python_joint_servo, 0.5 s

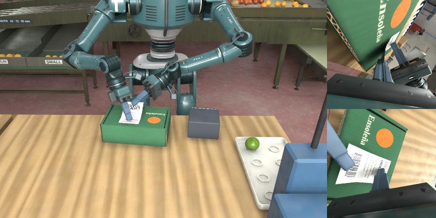R joints 40 36 -43 96 -124 81 -74, 521 -173 95, 25 28 -93, 88 34 34, 0. L joints 69 16 -106 99 -1 -29 12, 443 -148 112, 45 -77 -46, 57 -14 81, 0. Torso joints 487. Base. Camera 1518 -134 692, -87 8 -49, 9 100 1
right.servo_j([0.699, 0.632, -0.749, 1.667, -2.167, 1.414, -1.298])
right.gripper.move(0.000)
left.servo_j([1.198, 0.277, -1.858, 1.720, -0.009, -0.508, 0.217])
left.gripper.move(0.000)
torso.move(0.487)
base.move(0.000, 0.000, 0.000)

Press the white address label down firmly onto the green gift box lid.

right.servo_j([0.691, 0.629, -0.755, 1.652, -2.171, 1.398, -1.307])
left.servo_j([1.198, 0.276, -1.858, 1.718, -0.010, -0.507, 0.217])
left.gripper.move(0.016)
